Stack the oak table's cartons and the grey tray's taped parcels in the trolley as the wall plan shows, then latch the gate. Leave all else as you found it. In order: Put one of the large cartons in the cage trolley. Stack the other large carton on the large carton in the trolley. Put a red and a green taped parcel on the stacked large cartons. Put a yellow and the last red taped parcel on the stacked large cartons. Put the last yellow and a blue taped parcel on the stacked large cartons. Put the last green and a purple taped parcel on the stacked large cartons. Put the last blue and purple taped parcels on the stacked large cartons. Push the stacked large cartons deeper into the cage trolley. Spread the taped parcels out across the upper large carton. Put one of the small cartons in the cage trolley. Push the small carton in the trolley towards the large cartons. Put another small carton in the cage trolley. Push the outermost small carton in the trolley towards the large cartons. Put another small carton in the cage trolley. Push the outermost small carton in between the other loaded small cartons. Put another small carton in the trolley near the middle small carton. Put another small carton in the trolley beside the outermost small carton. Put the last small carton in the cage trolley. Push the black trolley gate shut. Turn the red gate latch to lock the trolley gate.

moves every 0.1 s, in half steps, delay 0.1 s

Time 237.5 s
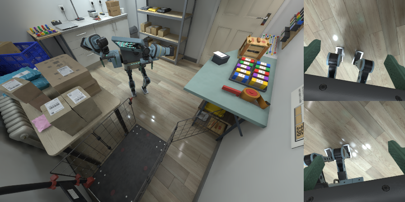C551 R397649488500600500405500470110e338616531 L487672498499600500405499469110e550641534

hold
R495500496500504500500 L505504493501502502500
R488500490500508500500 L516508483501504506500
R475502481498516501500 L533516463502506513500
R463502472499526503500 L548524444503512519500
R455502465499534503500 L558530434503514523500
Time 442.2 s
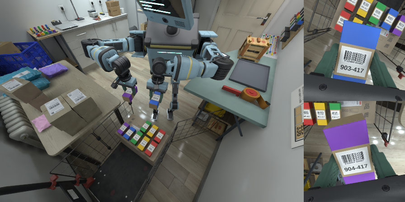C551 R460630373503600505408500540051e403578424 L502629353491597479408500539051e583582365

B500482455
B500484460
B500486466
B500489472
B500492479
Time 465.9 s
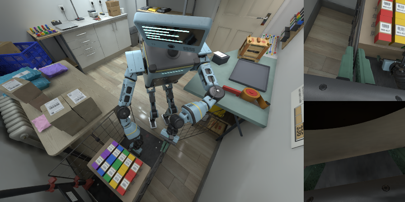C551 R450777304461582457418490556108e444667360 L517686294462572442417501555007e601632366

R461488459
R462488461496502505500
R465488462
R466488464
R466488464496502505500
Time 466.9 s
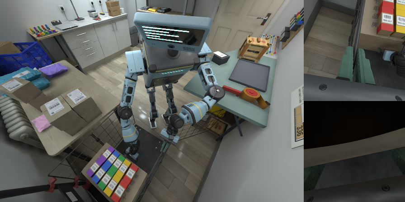C551 R443777294463583459418491556108e448668359 L517686294462572442417501555007e601632366

R466488468
R468488473
R474488480496502505500
R477488482
hold
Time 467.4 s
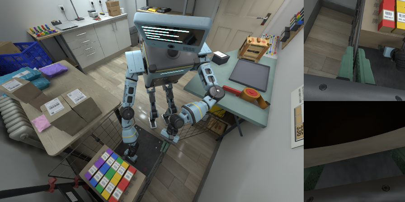C551 R440777291462583459418491556108e452670360 L517686294462572442417501555007e601632366

hold
R496488500 L490500525
R505486509e483484489 L495500521
R521486519 L498500514
R536484522 L500500509
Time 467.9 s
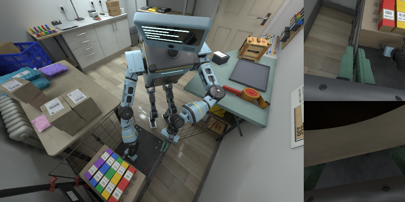C551 R441775292461582458418491557108e450668359 L517686295462572442417501555006e602632366

R547474505 L500500504
R553462482
R559454465
R560454460
R547460460
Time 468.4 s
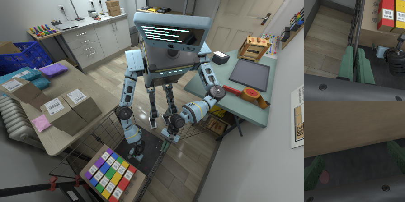C551 R455766289461582457418490557108e449662354 L517686295462572442417500556006e603632366

R531470464e527484482
R509484473 L498500505
R493492477 L496500506
R477496478 L496500509
R480498479 L492500511
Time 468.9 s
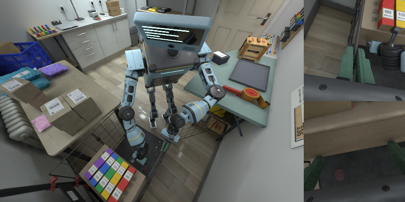C551 R461760282462582458418490556108e454659351 L517686295462572442417500556006e603632366

R484500481 L491500514
R485500483 L488500515
R480496483 L486500516
R479496481 L487500518
R485498488
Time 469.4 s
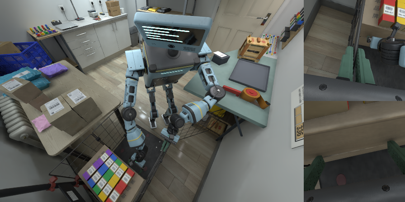C551 R459760278461582459419490558108e457661351 L517686295462572442417501555006e602632366

hold
hold
hold
hold
L485500519
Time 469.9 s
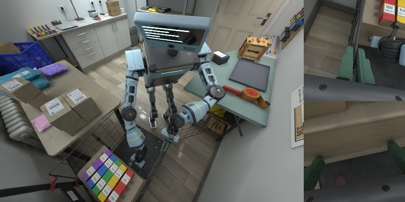C551 R458760278461582459419490558108e458661351 L517686295462572442417501555006e602632366

hold
R495498498 L487500518
R497498504 L489500514
R500494513 L492500511503504501510
R505486527 L497500508
R503474537 L502500504503504501511
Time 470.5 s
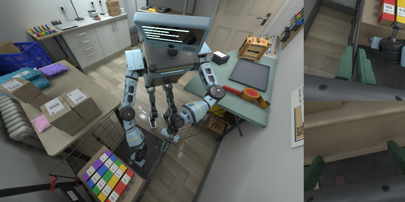C551 R458759280460582458419490557108e455660351 L516686295462572443417500556016e602632366

R500460543 L505500497
R496448545e432452494 L503496496502500499509
R493438544e434448498 L500486500
R490426541e434446502 L500472500500502500500
R486412534e434442507 L502458499
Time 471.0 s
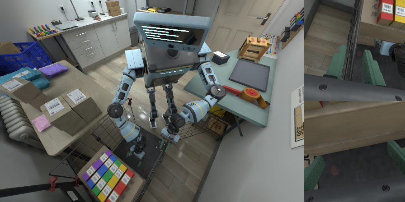C551 R458745292461581457418490557108e438649350 L517684295461573444418500557029e603631365

R484402531e434440511 L501448497
R485398528e437440517 L499442498
R483404524501498502493e447446518 L503444501
R480416514501494506500 L505448504
R477438503502488513479 L510456511500502500500
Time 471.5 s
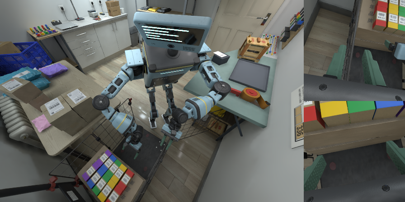C551 R453719300461581457417490555101e420633353 L518670295461573444418500557029e605623364

R473462487502482517500 L514468520
R469480475502478521477 L518476527500504500500
R469490471501474524500 L521478528
R470492468501472524475 L521478528500502500500
R468492469502472526500e499490498 L520480530500504500500
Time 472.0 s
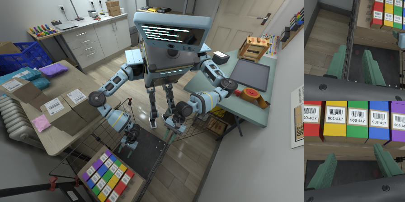C551 R446711295456574449412473538057e415627356 L522661302459573445419500559029e612618365

R470492468502472526474e499490498 L520482530
R472492467501472524500e499490498 L522482529500502500500
R471494470501472524478 L520482530500504500500
R472492472500474522500 L519482528
R477494478503478519490 L516484523502502499500
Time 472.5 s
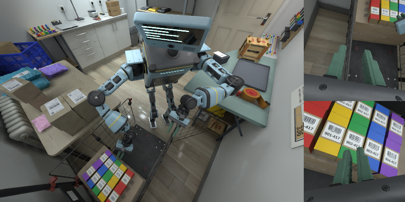C551 R437709286454564438414451514007e415625355 L528656310458573446421500562029e621615368

R485496483503484514500 L511488517
R490498489500492509500 L506494508
R495498496499496503500 L502498504
hold
hold
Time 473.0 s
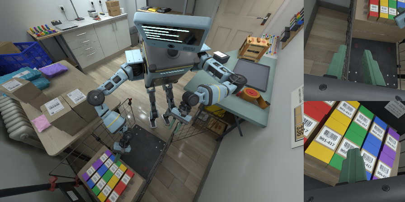C551 R434708283455560434418443504000e414625356 L530654313457573447422500562029e625613369

hold
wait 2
B506500508
B515499520
B519499526
B515500520
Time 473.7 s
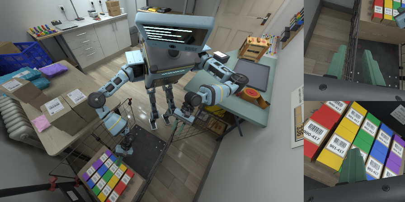C551 R442708276458560432417444501000e417624350 L536654310460573445419500559029e628613369

hold
hold
L498496505
hold
hold
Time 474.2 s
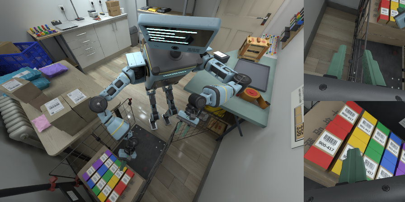C551 R446708271459560431418443499000e422624343 L540654308461573444418500557029e631613369

hold
hold
hold
hold
R500522482
R498544465
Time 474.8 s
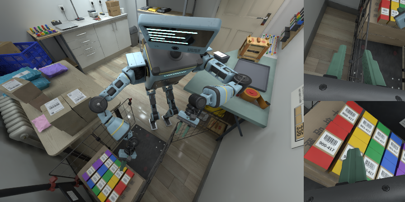C551 R446708271459560431418443499000e422624343 L540654307461573444418500557029e631613369

R498554465
R500548473
R502536486
R504524494
R510514493
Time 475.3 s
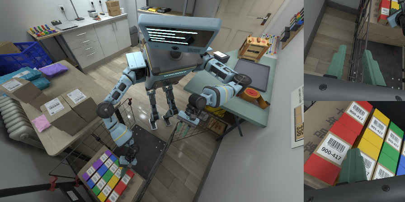C551 R446720263459560431418443499000e430632339 L540654307461573444418500557029e631613369

R517508489e521504489
R524506485e527502486
R526504485
R524498485
R514490488
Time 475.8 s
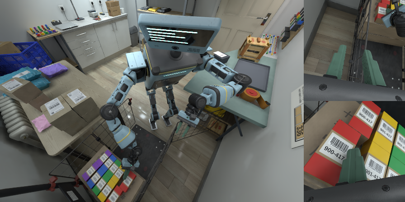C551 R451721260459560431418443500000e436634336 L540654307461573444418500557029e631613369

R498476487
R477464485
R451468471
R432476459e482482505
R431482457
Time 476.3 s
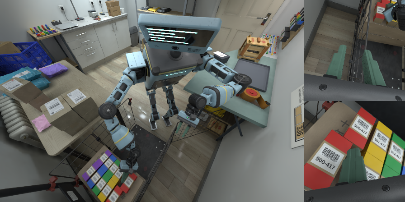C551 R447715255459560431418443499000e433631337 L540654307461573444418500557029e631613369

R444484466
R469490480
hold
R500500500
hold
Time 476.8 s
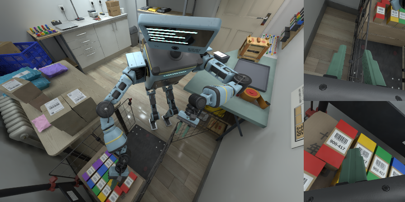C551 R436712248459560431417444499000e431629337 L540654307461573444418500557029e631613369

R495504496
R480518474
R467534454500502500500
R472536463
R490530485
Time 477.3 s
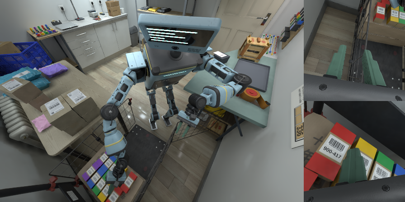C551 R431717241459560432417444500000e436633336 L540654307461573444418500557029e631613369

R500520500
R501514502
R504512498
R508510494
R515506490
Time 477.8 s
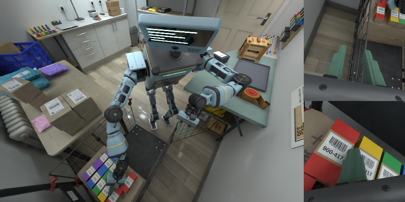C551 R431721240458560432418443500000e441639335 L540654307461573444418500557029e631613369

R519506488
R524506485
R520504487
R513492491
R504476498e487474493
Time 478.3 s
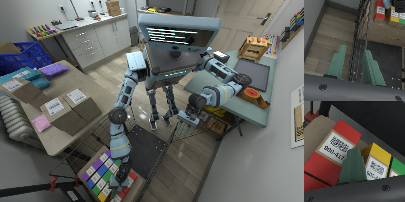C551 R436721237459560432418443500000e447641334 L540654307461573444418500557029e631613369

R481474512
R458486528
R447496536
R447498536
R447498536
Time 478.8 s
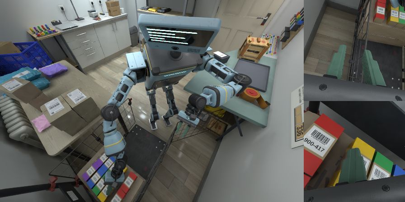C551 R427717243459560432418443500000e436635336 L540654307461573444418500557029e631613369

R448498538
R464508525
R487520509e503506501
R500522500
R502516499
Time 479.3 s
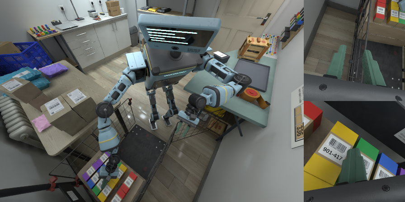C551 R418720249459560432417444500000e428633341 L540654307461573444418500557029e631613369

R504510498
R511508495
R512506492
R515506490
R512494492
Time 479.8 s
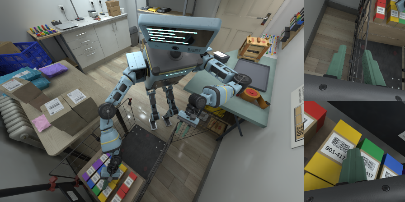C551 R421721247458560432418443501000e431635339 L540654307461573444418500557029e631613369

R506478499
R513474525
R529486557
R537496573e462478522
R540496574e471480517
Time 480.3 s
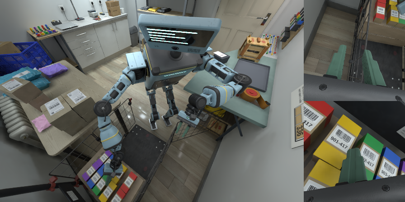C551 R425717255459560432417444500000e425631342 L540654307461573444418500557029e631613369

R538498575
R536500571
R525510548
R509520518
R501522502
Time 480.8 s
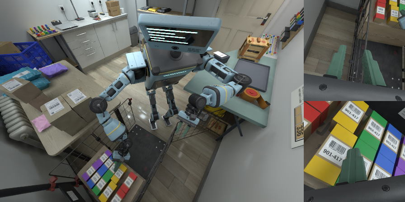C551 R434718272459560432417443500000e419629346 L540654307461573444418500557029e631613369

R499516498
R504512498
R509508495
R513508491
R515504490
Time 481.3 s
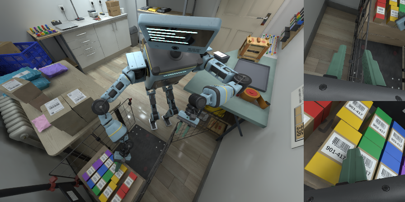C551 R435721271458560432418443501000e421631345 L540654308461573444418500557029e631613369

R512492492
R504476498e493480499
R489468517504510503500
R471474544505524506500
R462480558505530509500
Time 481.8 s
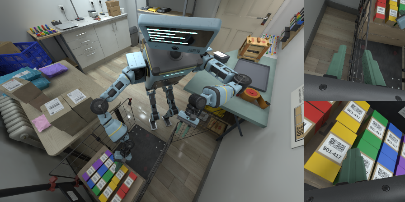C551 R435717273454561435419442504000e421629344 L540654307461573444418500557029e631613369

R461482560506530508500
R461482560506530508500e487490509
R463480559506532508500e490490507
R462480562507532510500e488494511
R464482561506530508500e488494511
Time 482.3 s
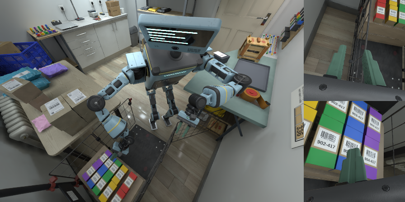C551 R425711290433560455427436523000e417626348 L540654307461573444418500557029e631613369

R475490540503520505500
R491494514
R501500502501502502500
hold
R499502498
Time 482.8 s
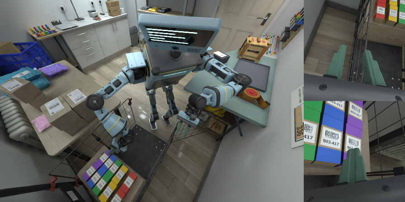C551 R421709297426558465433432530000e415625349 L540654307461573444418500557029e631613369

R488512490
R474528480
R466536473
R464538474
R478532484
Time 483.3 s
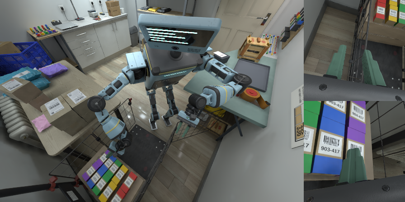C551 R415715292426558465433432530000e416628348 L540654307461573444418500557029e631613369

R493526495
R500520500
R500516500
R495512503
R490508507
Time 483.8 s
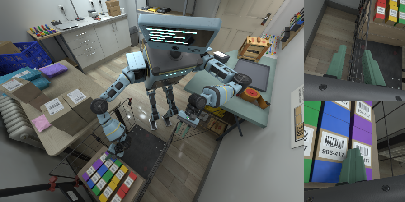C551 R413722291426558465433432530000e419632347 L540654307461573444418500557029e631613369

R484508513502498499500
R477508516
R475506517e487492509
R475506517
R477506516
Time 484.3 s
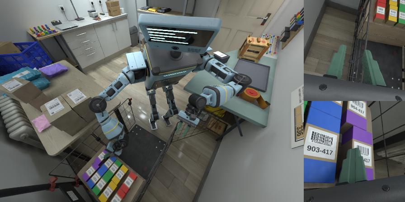C551 R407722294426558464433432529000e416630350 L540654307461573444418500557029e631613369

R477504516
R484492513e480498522
R493476504
R487474471
R478486435
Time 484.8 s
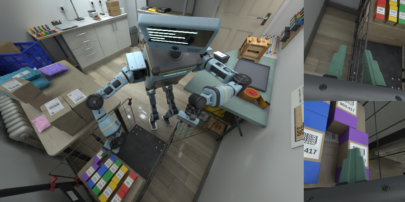C551 R404719296427558465432432529000e412629354 L540654307461573444418500557029e631613369

R474498419
R472500415
R471498418
R473498422
R483508446
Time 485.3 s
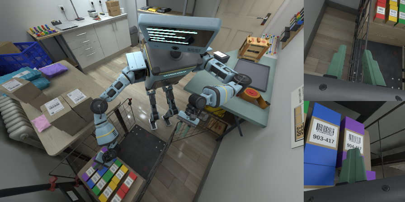C551 R396718274427558465432432529000e419632347 L540654307461573444418500557029e631613369

R494520480
R499520498
R500516500
R496510502
R492508506e501498497
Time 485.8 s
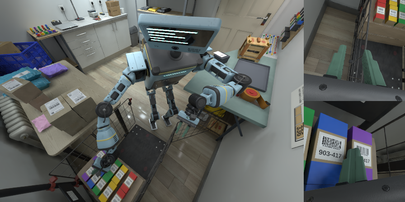C551 R395722269427558465432433529000e425637344 L540654307461573444418500557029e631613369

R482506514
R477506516
R472506521
R472506521
R481494512
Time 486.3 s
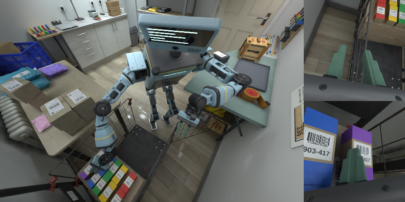C551 R389722273427558465433432529000e421635346 L540654307461573444418500557029e631613369

R497478504
R517474485
R541488466
R555496454
R555498454
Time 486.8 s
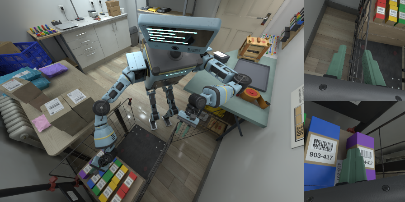C551 R396718267427559465432433529000e425635343 L540654307461573444418500557029e631613369

R553500455
R551500456e559516470
R535508471e547514478
R514518488
R502520499
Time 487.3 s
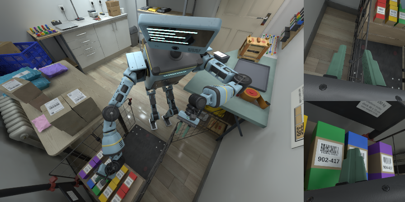C551 R406719258427558465432432529000e436638338 L540654307461573444418500557029e631613369

R498514501
R497512504
R492510506
R483510511
R477510516
